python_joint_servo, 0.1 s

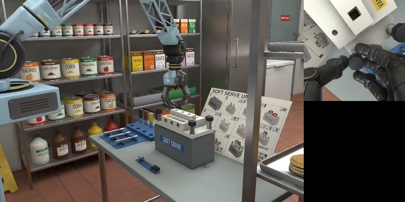R joints 21 47 19 95 -21 41 -121, 766 -96 200, 0 0 -100, -63 78 0, 24, tips 0 -22 174, 30 9 173, 0 26 178, -30 9 173. Torso joints 615. Base. Camera -203 -892 527, 69 68 -23, 70 -72 -3
arm.servo_j([0.364, 0.827, 0.327, 1.662, -0.372, 0.713, -2.106])
arm.gripper.move(0.024)
arm.move_thumb(0.000, -0.022, 0.174)
arm.move_index(0.030, 0.009, 0.173)
arm.move_middle(0.000, 0.026, 0.178)
arm.move_ring(-0.030, 0.009, 0.173)
torso.move(0.615)
base.move(0.000, 0.000, 0.000)

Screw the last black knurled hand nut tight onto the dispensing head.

arm.servo_j([0.287, 0.808, 0.222, 1.668, -0.253, 0.693, -1.744])
arm.gripper.move(0.009)
arm.move_thumb(0.000, 0.004, 0.163)
arm.move_index(0.030, 0.007, 0.172)
arm.move_middle(0.000, 0.004, 0.171)
arm.move_ring(-0.030, 0.007, 0.172)
